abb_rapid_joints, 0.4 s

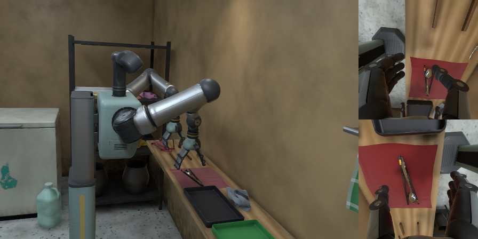R joints 120 13 -115 116 -61 19 10, 424 -22 105, 0 0 -100, -100 -3 0, 126, tips 0 -76 145, 23 75 146, 0 74 147, -23 74 147. L joints 125 46 -116 134 -73 17 -4, 394 204 132, 1 0 -100, 100 2 1, 59, tips 0 39 145, 23 -38 146, 0 -38 147, -23 -37 147. Torso joints 711. Base. Camera -107 -1425 691, 30 93 -23, 95 -29 6
T_ROB_R: MoveAbsJ [120.0,12.6,-114.9,116.0,-61.5,18.8,9.9], vmax, fine, tool0;
T_ROB_R: g_MoveTo 126.1;
T_ROB_R: Set_thumb [0.0,-75.8,145.2];
T_ROB_R: Set_index [23.0,74.5,146.1];
T_ROB_R: Set_middle [0.0,74.3,146.8];
T_ROB_R: Set_ring [-23.0,74.2,146.8];
T_ROB_L: MoveAbsJ [124.9,46.1,-115.9,134.4,-73.4,16.6,-3.7], vmax, fine, tool0;
T_ROB_L: g_MoveTo 59.1;
T_ROB_L: Set_thumb [0.0,39.1,145.1];
T_ROB_L: Set_index [23.0,-37.9,146.4];
T_ROB_L: Set_middle [0.0,-37.7,146.6];
T_ROB_L: Set_ring [-23.0,-37.4,146.5];
Set_torso [710.8];
Set_base [0.0,0.0,0.0];

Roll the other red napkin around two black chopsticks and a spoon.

T_ROB_R: MoveAbsJ [119.4,9.3,-113.7,113.5,-61.6,19.4,11.2], vmax, fine, tool0;
T_ROB_R: Set_thumb [0.0,-75.7,145.3];
T_ROB_R: Set_index [23.0,74.2,146.3];
T_ROB_R: Set_middle [0.0,74.2,146.9];
T_ROB_R: Set_ring [-23.0,74.9,146.3];
T_ROB_L: MoveAbsJ [125.0,46.1,-115.9,134.4,-73.5,16.6,-3.7], vmax, fine, tool0;
T_ROB_L: g_MoveTo 59.7;
T_ROB_L: Set_thumb [0.0,38.7,145.2];
T_ROB_L: Set_index [23.0,-38.2,146.4];
T_ROB_L: Set_middle [0.0,-37.2,146.5];
T_ROB_L: Set_ring [-23.0,-37.1,146.7];
Set_base [0.0,-22.1,0.0];
